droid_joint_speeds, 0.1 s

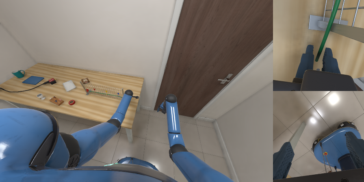R joints -12 20 91 0 -109 -142, 543 -118 981, 2 1 -100, -45 -89 -2, 94. L joints 0 27 62 -13 -68 95, 670 259 898, 34 21 -92, 94 -1 35, 20. Torso joints 791. Base. Camera 108 20 1716, 65 16 -74, 25 -97 0

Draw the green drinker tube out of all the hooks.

[0.00, 0.01, -0.02, 0.00, 0.01, 0.00, 0.00, 0.01, 0.10, -0.27, -0.01, 0.17, 0.03, 0.81, 0.000, 0.000, 0.000, 0.00]
